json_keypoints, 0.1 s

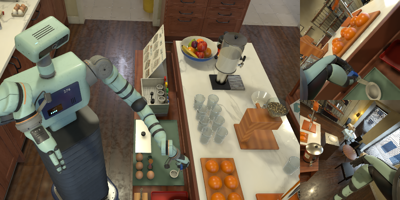R 432 -182 736, 0 0 -100, 100 0 0, 81, tips 13 -10 103, 18 89 104, 3 90 105. L 521 382 114, 0 0 -100, -64 -76 0, 8, tips 13 -30 104, 18 -51 105, 3 -51 105. Base. Camera 880 -260 1420, -47 47 -74, 66 75 5
{"right": {"points": [431.9, -182.6, 855.9, 381.6, -182.4, 735.9, 482.2, -182.4, 735.9], "thumb": [12.6, -10.3, 103.3], "index": [17.8, 89.0, 104.3], "middle": [3.4, 89.6, 105.3]}, "left": {"points": [521.3, 381.8, 233.9, 511.6, 370.8, 113.9, 529.9, 392.6, 113.9], "thumb": [12.8, -29.7, 104.2], "index": [17.5, -50.6, 105.2], "middle": [3.4, -50.9, 104.9]}, "base": [0.0, 0.0, 0.000]}

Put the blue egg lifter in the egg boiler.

{"right": {"points": [432.0, -182.5, 855.9, 381.8, -182.4, 735.8, 482.4, -182.4, 735.9]}, "left": {"points": [520.4, 382.9, 259.2, 513.4, 375.2, 139.2, 526.3, 390.5, 139.1], "thumb": [13.9, -41.3, 100.0], "index": [17.1, -42.8, 102.8], "middle": [3.6, -46.3, 103.1]}, "base": [0.1, 0.0, 0.000]}
